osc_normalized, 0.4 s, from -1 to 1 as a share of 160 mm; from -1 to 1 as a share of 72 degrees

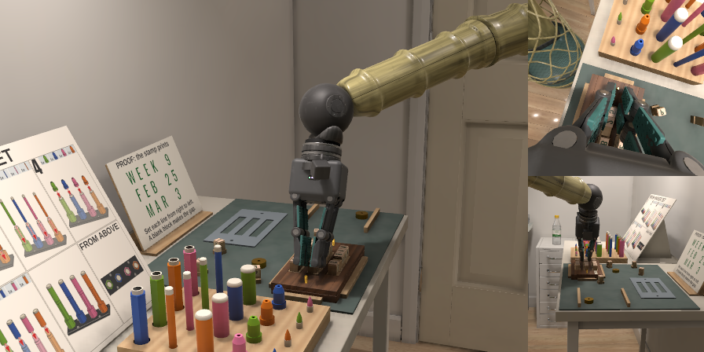R 567 168 839, -27 32 -91, 77 64 -1, 14. Camera -220 688 1236, 84 -47 -27, -49 -87 -3

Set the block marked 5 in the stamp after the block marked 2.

[0.001, 0.005, -0.007, 0.000, 0.000, 0.000, 0.79]
